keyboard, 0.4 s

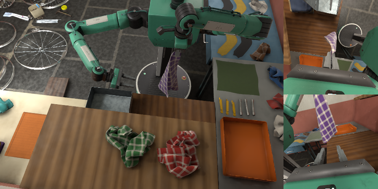R -62 997 607, 96 26 -13, -14 0 -99, 41. L 158 716 593, 0 100 0, 14 0 99, 2. Base. Camera 1277, -1 88 47, 100 1 0

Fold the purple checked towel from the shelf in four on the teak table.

R> a3 f33 w3 k1 l8 L> x1
